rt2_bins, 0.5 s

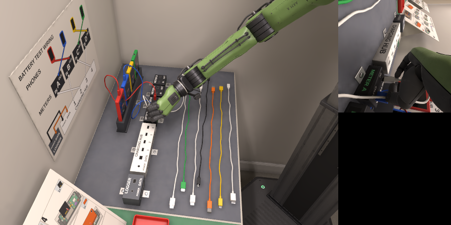R 413 -521 57, 55 -62 -56, 78 63 8, 8, tips 19 31 107, 18 63 108, 7 44 71, -10 40 66. Base. Camera 794 96 824, -42 -54 -73, -79 61 0

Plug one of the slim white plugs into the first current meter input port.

0 129 127 131 128 128 127 233 126 128 128 128 127 128 127 128 129 128 128 128 128 128 128
